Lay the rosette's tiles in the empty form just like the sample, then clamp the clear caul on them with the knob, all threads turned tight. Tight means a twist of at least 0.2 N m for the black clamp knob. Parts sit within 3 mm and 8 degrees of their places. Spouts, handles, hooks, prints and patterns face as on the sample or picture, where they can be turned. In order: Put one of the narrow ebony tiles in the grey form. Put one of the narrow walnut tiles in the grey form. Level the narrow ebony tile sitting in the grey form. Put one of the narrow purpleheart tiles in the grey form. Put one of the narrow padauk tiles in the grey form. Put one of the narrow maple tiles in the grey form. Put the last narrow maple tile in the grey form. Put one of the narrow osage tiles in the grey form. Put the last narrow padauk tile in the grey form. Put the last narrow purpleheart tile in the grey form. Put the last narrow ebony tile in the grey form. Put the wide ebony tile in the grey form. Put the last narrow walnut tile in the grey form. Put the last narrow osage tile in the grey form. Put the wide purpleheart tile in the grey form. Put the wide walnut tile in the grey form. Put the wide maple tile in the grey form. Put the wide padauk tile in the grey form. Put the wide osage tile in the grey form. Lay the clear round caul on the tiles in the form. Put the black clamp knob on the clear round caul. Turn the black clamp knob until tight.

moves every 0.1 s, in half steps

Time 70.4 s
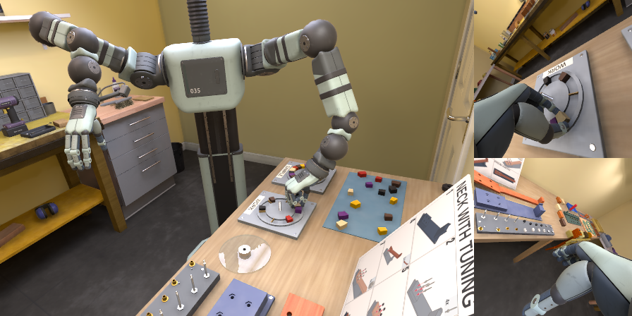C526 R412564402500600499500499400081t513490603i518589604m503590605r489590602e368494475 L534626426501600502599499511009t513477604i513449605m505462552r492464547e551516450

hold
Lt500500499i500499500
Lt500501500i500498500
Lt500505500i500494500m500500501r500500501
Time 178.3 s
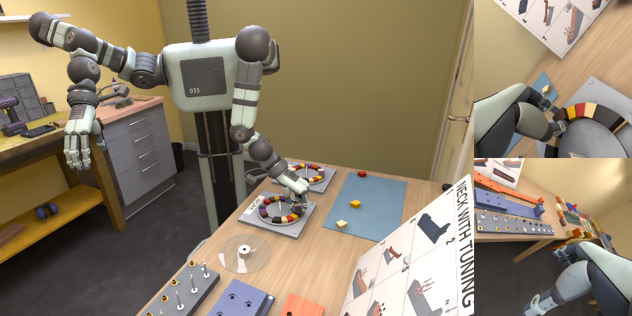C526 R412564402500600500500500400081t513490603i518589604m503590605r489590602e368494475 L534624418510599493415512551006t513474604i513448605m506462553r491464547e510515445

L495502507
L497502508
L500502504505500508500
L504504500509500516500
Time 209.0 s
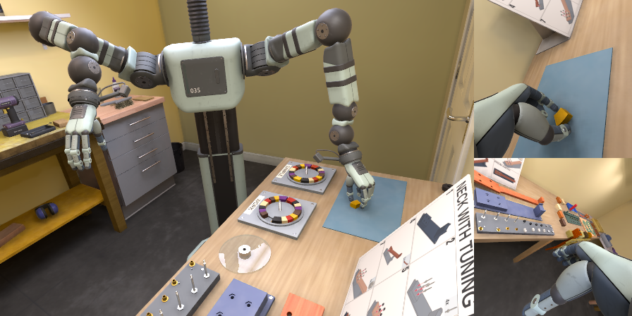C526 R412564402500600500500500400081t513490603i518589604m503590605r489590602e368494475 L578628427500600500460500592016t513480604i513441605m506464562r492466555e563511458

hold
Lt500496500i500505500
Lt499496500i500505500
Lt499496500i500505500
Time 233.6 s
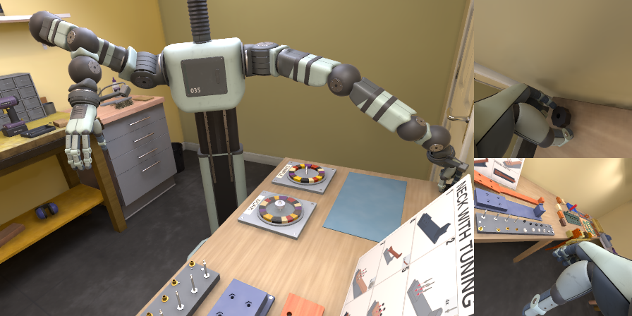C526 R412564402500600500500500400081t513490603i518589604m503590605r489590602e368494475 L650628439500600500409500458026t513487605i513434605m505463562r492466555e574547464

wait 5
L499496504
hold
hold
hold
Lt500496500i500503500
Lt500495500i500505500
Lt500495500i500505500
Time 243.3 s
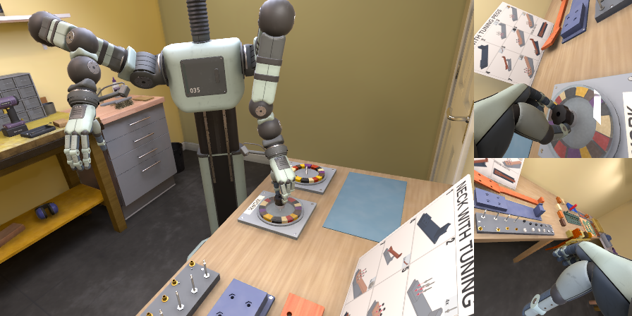C526 R412564402500600500500500400081t513490603i518589604m503590605r489590602e368494475 L523618425500600500476500597016t513480604i513441605m505462554r492464548e528501449

L499500502498564499500t500493498i501509498
L499500502500568500500t500491498i501511498m500500499r500500499
L500500500500572500500t500490498i502512497
L498498499500578500500t500489497i502514496
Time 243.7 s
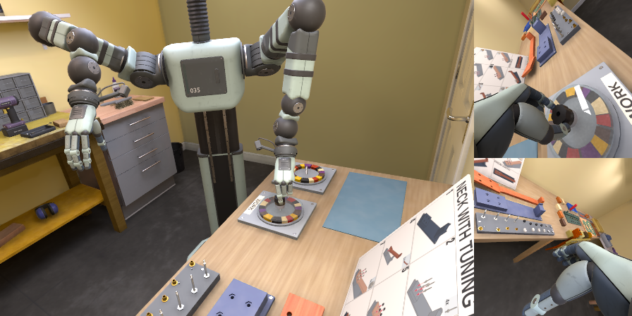C526 R412564402500600500500500400081t513490603i518589604m503590605r489590602e368494475 L523618425501600500524500597015t513479604i513441605m505462554r492464548e547502453

L497500501498584499500t500488497i502515496m500500499
L497500501500592500500
L497500501500596500500t499490497i501512497
L499500504500594500500t499491498i501510498
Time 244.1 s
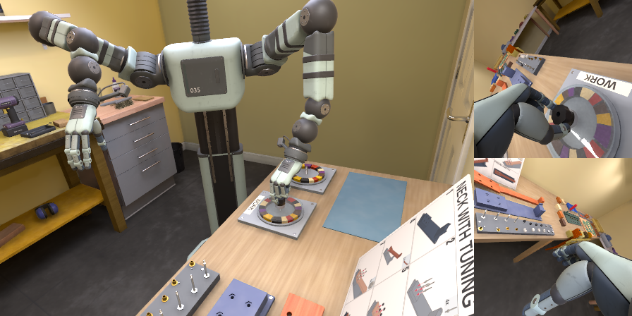C526 R412564402500600500500500400081t513490603i518589604m503590605r489590602e368494475 L523618424500600500577500563015t513479604i512442605m505462553r492464547e552504455

L499498504500592500500t500490497i502512497
L499498504500588500500t500491498i502511497
L500498504500568500500t500490498i502513497
L500496504501544498500t500489497i502514496
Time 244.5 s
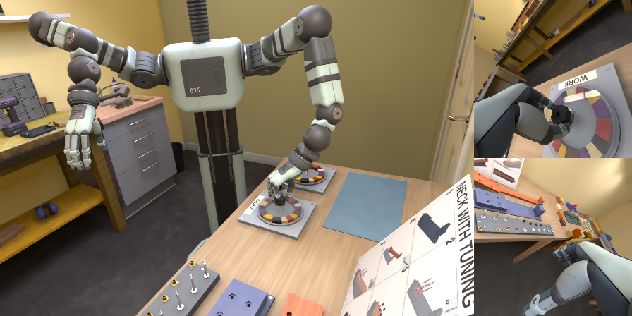C526 R412564402500600500500500400081t513490603i518589604m503590605r489590602e368494475 L522618424500600499600500508015t513479604i512441605m505462553r492464547e548508451

L502496505501522498500t500488497i502515496
Li503515496
L502498505
hold
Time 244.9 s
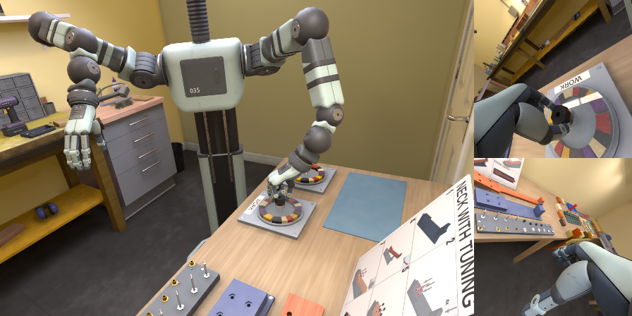C526 R412564402500600500500500400081t513490603i518589604m503590605r489590602e368494475 L522618424500600499600500497014t512479604i512441605m505462553r492464547e547509450

Lt501491498i502511497
L500500504500504500500t501497499i500504499
L500504504t501500500i499500500
L500504504500488500500t501501500i500499500
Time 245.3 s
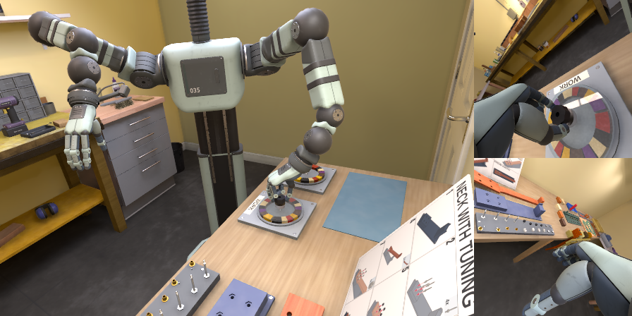C526 R412564402500600500500500400081t513490603i518589604m503590605r489590602e368494475 L522618424500600499600500495016t512479604i512440605m505462553r492464547e546509450

L500502504500466500500t500501500
L501500503500436500500t500501500i500499500
L502498501502412501500t500503500i500498500
L502498501502400501500t501504500i500496500
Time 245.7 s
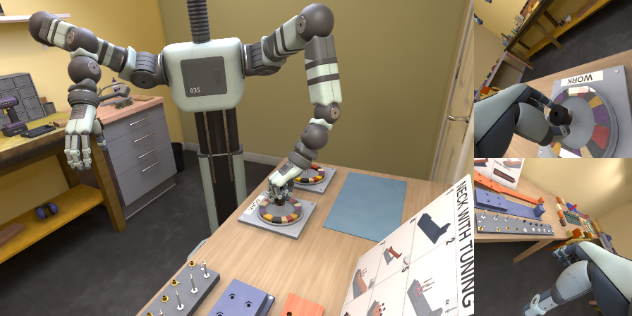C526 R412564402500600500500500400081t513490603i518589604m503590605r489590602e368494475 L522619424500600500593500537018t511481604i512438605m505462553r492464547e551506453

L501498503500398500500i500497500
L499498502498396499500i500499500m500501504r500501504
L502498501500398500500m500502506r500502505
L502498501500412500500t500501500m500501506r500502506e461490490
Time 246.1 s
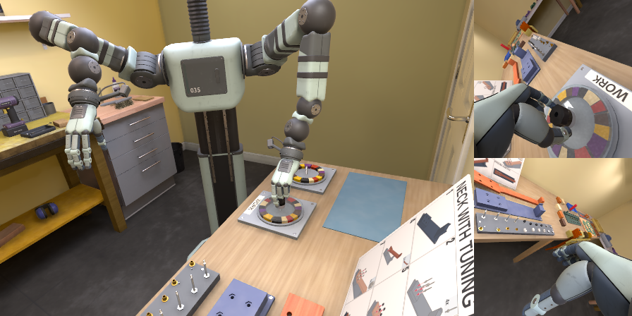C526 R412564402500600500500500400081t513490603i518589604m503590605r489590602e368494475 L523619425500600501542499591022t512484604i512435605m505464556r492465550e550503454

L499498502498426499500m500500505r500501504e456494486
L499498504500432500500m500499504r500500503
L501498503500436500500r500500502
L503500503500436500500
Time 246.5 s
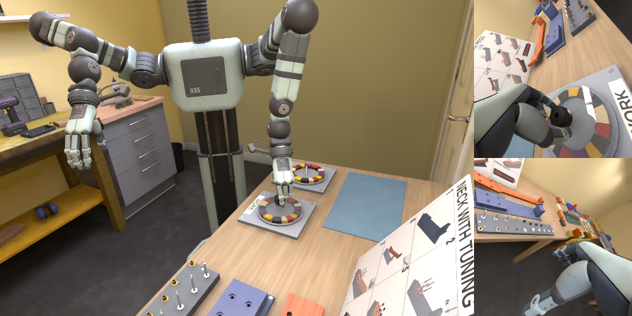C526 R412564402500600499500499400081t513490603i518589604m503590605r489590602e368494475 L522618425500600500493500600023t512485604i512436605m505463561r492466555e538502451

L503500503500436500500m500500501
L502498501500428500500
L504498501500418500500
L503500503500408500500
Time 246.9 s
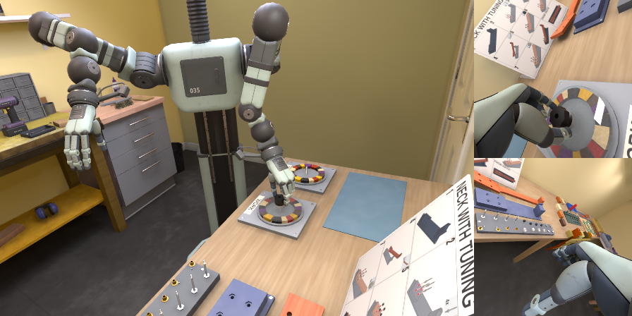C526 R412564402500600500500500400081t513490603i518589604m503590605r489590602e368494475 L522618425499600500445499583023t512485604i512436605m505463562r492466555e520505448

L503500503499400497500
L502498505501396498500
L500498504500396500500
L501500503500396500500
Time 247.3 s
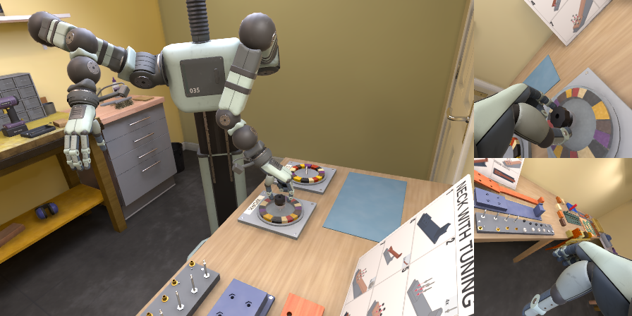C526 R412564402500600499500499400081t513490603i518589604m503590605r489590602e368494475 L522618425500600500403500524023t512485604i512436605m505463562r492466555e513510446

L501500503500398500500
L500498504499406502500
L500498504501430503500
L503500503502456501500
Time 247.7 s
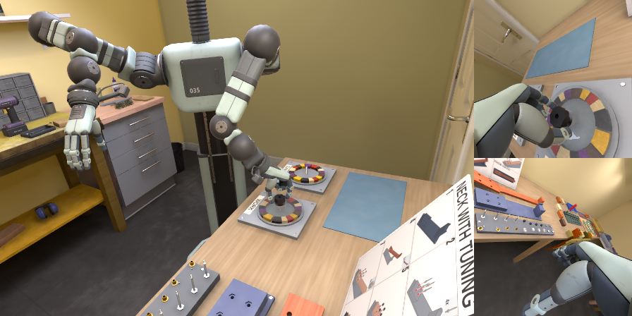C526 R412564402500600500500500400081t513490603i518589604m503590605r489590602e368494475 L522618425500600499407500463023t512485604i512436605m505463562r492466555e516516444

L503500503
L503498503500496500500
L501498503
hold
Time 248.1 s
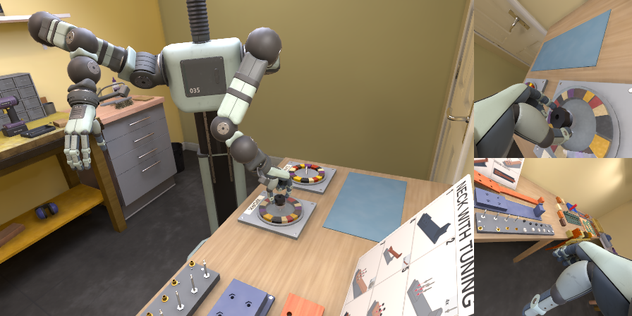C526 R412564402500600499500499400081t513490603i518589604m503590605r489590602e368494475 L522618425500600500413500452023t512485604i512436605m505463562r492466555e516517444

hold
L503500503500504500500i500501500
L503498503500510500500t500496500i500504500
L503498503500512500500i500505500
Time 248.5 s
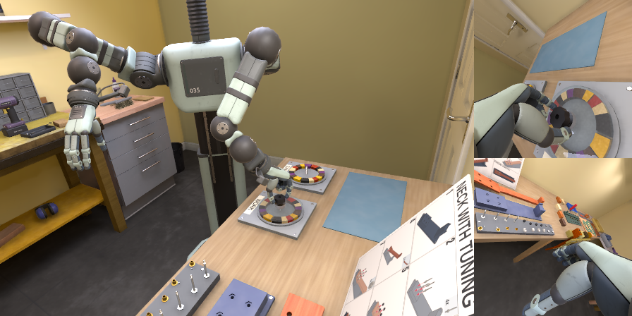C526 R412564402500600500500500400081t513490603i518589604m503590605r489590602e368494475 L522618425500600500410500456021t512484604i512438605m505463562r492466555e516517444

L501498503500514500500t500496500i500505500
L503500503500524500500t500501500i500505500
L503500503500540500500i500505500
L504500501498568499500i500506500
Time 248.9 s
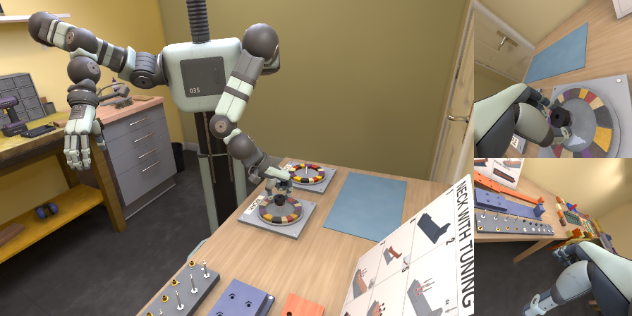C526 R412564402500600500500500400081t513490603i518589604m503590605r489590602e368494475 L522618425501600500403500478019t512484604i512442606m505463562r492466555e515515445

L504500501497594501500t500499500i500502499
L504500501500608500500t501494499i501506498m500500499e498470510
L502500501500610500500t501489498i502510497m500500497r500500498
L501500498500612500500t501488498i502511497
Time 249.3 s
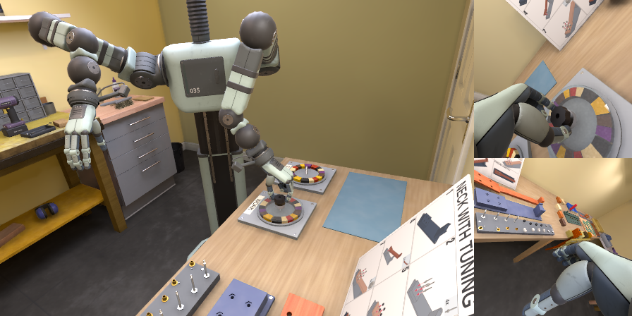C526 R412564402500600499500499400081t513490603i518589604m503590605r489590602e368494475 L523618425500600500415500553016t513482604i513443605m506463560r492466554e514508447

L501498498497610501500t500495500i501506499m500500497r500500497
L500498500497594501500m500500497
L500498500499578502500r500500498e557482506
L500500500500570500500m500500497r500500498
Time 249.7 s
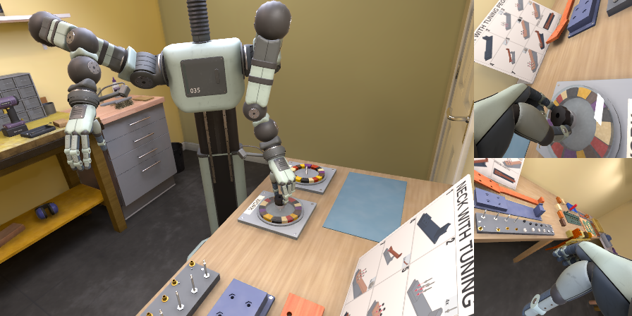C526 R412564402500600500500500400081t513490603i518589604m503590605r489590602e368494475 L523618424500600500466500594017t513482604i512443605m506463557r492466552e523503448

L499500502500568500500
L499498502500566500500i501508498r500499498
L499498502500566500500t499494499i501509498m500499498
L499498502497562501500t500493498i502511497r500499498
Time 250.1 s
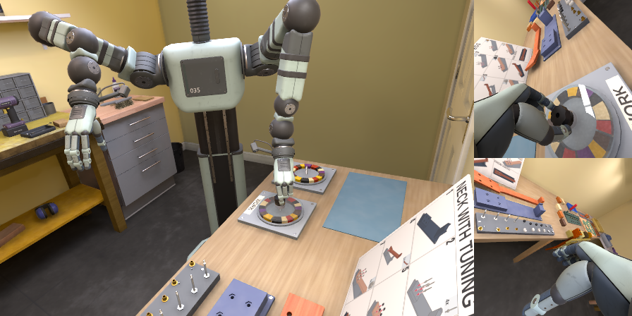C526 R412564402500600500500500400081t513490603i518589604m503590605r489590602e368494475 L523618424501600500512500599017t513482604i512443605m506463555r492465549e541501452

L499498502497550501500t499491498i502512497m500499498r500499498
L499498502500538500500t499490498i502514496
L497498501500532500500t499489498i502515496m500500499
L499498502500532500500r500499499
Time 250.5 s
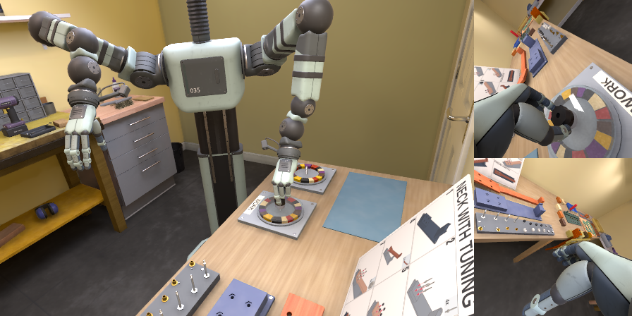C526 R412564402500600500500500400081t513490603i518589604m503590605r489590602e368494475 L523619424500600499538500592016t513482604i512444605m506462553r492464548e550503454

L499498504500532500500i502514496
L500498504500530500500t500492498i502511497
L500498504500530500500t499491498i502512497
L499498504500554500500t500489498i503514496
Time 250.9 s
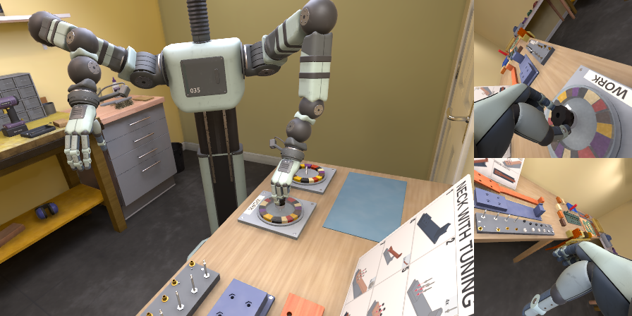C526 R412564402500600500500500400081t513490603i518589604m503590605r489590602e368494475 L522619424500600499559500581016t513481604i512443605m506462553r492464547e552504455

L499498504500586500500i503515495
L499498504500606500500i502514496
L500500504501608498500
L500498504501590498500
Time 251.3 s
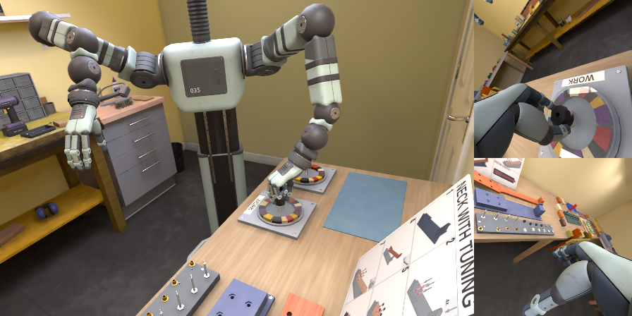C526 R412564402500600500500500400081t513490603i518589604m503590605r489590602e368494475 L522619424500600499598500520016t512481604i512443605m506462553r492464547e550507452

L502498505501562498500
L502500505500534500500i503515496
L502498505500514500500
hold
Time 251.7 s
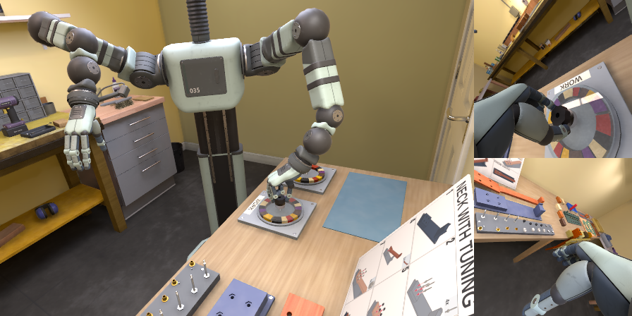C526 R412564402500600500500500400081t513490603i518589604m503590605r489590602e368494475 L522618424499600499600501498016t512481604i513442606m506462553r492464547e547509450

hold
L501498503500500500500
hold
hold
hold
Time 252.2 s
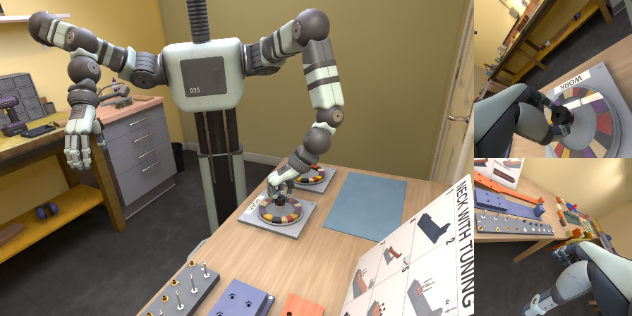C526 R412564402500600500500500400081t513490603i518589604m503590605r489590602e368494475 L522618424499600499600501497016t512481604i513443606m506462553r492464547e547510450

hold
L501498503500500500500
hold
Lt502490497i502516495
hold
Lt501494499i501510498
L502500505501504498500t500499500i500501500
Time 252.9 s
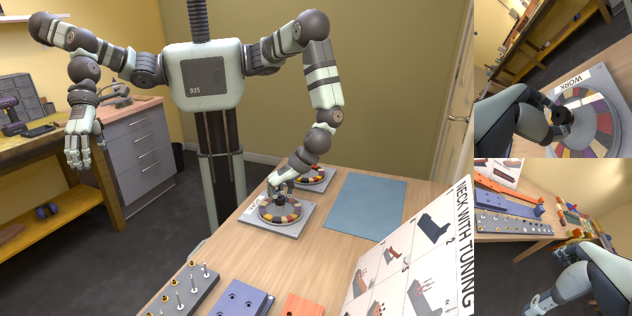C526 R412564402500600500500500400081t513490603i518589604m503590605r489590602e368494475 L521619424499600499600501496016t512481604i513443606m506462553r492464547e547510450

L504500506501500496500t499500500i500499500
L504500506503482499500t499501500
L503500503503456499500t500501500i501500500
L503500503500428500500t500502500
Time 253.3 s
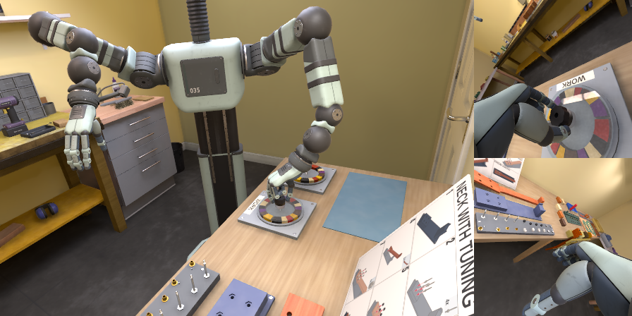C526 R412564402500600500500500400081t513490603i518589604m503590605r489590602e368494475 L522619424500600500599500516019t512482604i513440606m506462553r492464547e548509451

L502498501500408500500t500504500i500497500
L502498501500398500500t501504500i500495499m500501504r500501503
L502498501500396500500t501502500i499495499m500500505r500502505
L501498503500396500500i499498499m500500505r500502506
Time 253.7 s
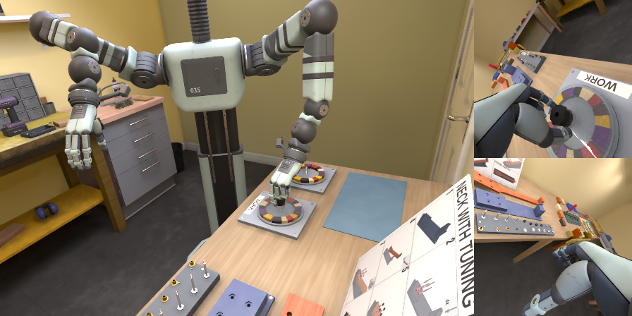C526 R412564402500600499500499400081t513490603i518589604m503590605r489590602e368494475 L523619424500600500561500579024t512485604i513435605m506463557r492465550e553504455

L501498503500402500500i499500500m500500505r500501505
L499498502500416500500m500501504r500501504e458492487
L499498502500428500500m500501503
L501500503500434500500e431498479
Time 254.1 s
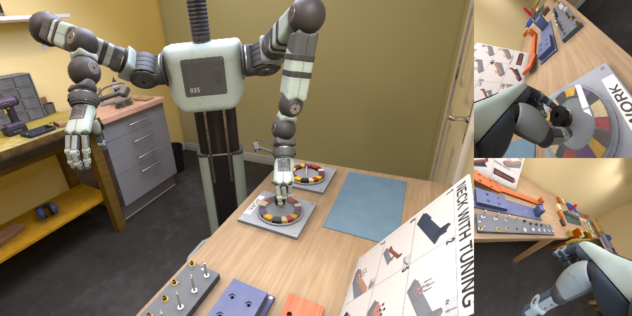C526 R412564402500600500500500400081t513490603i518589604m503590605r489590602e368494475 L522619425500600501507499600023t512485604i512435605m506464561r492466555e545502452

L501500503500436500500m500500501
L501500503500436500500
L503498503500434500500
L504498501498424499500
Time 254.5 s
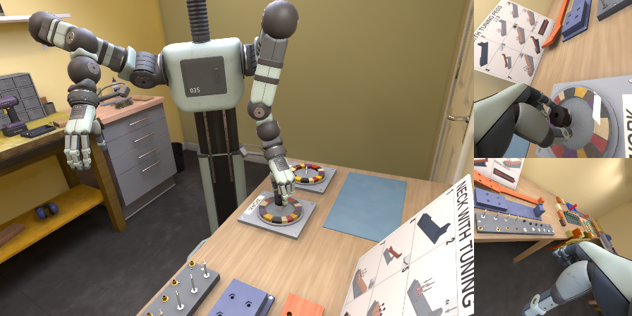C526 R412564402500600500500500400081t513490603i518589604m503590605r489590602e368494475 L522619425499600500467499594023t512485604i512436605m506464562r492467555e528503448

L504498501499414497500
L503498503501406498500
L503498503500400500500
L503500503500396500500
